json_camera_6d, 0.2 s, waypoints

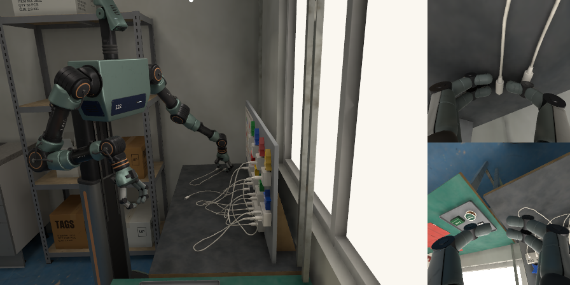R -275 231 1140, 37 92 9, 41 -26 87, 22, tips 0 -20 129, 12 19 131, -12 19 131. L 68 183 2063, 9 84 54, -80 -26 54, 21, tips 0 20 129, 12 -17 129, -12 -19 131. Base. Camera 740, -3 -96 -27
{"right": {"position": [-0.275, 0.231, 1.140], "rotation": [-0.832, 0.285, 0.477, 0.413, -0.255, 0.874], "gripper": 0.022, "thumb": [0.000, -0.020, 0.129], "index": [0.012, 0.019, 0.131], "middle": [-0.012, 0.019, 0.131]}, "left": {"position": [0.068, 0.183, 2.063], "rotation": [-0.599, 0.475, -0.645, -0.796, -0.264, 0.545], "gripper": 0.021, "thumb": [0.000, 0.020, 0.129], "index": [0.012, -0.017, 0.129], "middle": [-0.012, -0.019, 0.131]}, "base": [0.000, 0.000, 0.000]}

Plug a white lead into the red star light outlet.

{"right": {"position": [-0.275, 0.231, 1.140], "rotation": [-0.834, 0.286, 0.473, 0.412, -0.247, 0.877], "gripper": 0.022, "thumb": [0.000, -0.020, 0.129], "index": [0.012, 0.019, 0.130], "middle": [-0.012, 0.019, 0.131]}, "left": {"position": [0.067, 0.185, 2.064], "rotation": [-0.595, 0.470, -0.652, -0.800, -0.266, 0.538], "gripper": 0.009, "thumb": [0.000, 0.014, 0.129], "index": [0.012, -0.012, 0.130], "middle": [-0.012, -0.011, 0.130]}, "base": [0.000, 0.000, 0.000]}
